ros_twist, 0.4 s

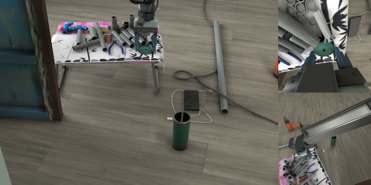R 446 886 239, -2 -26 -97, 100 -8 0, 62. Camera 436 -572 1141, -1 79 -62, 100 1 0

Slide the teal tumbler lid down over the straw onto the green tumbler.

twist: {linear: {x: 0.000, y: 0.000, z: 0.023}, angular: {x: 0.00, y: 0.00, z: 0.00}}
gripper: {position: 0.057}
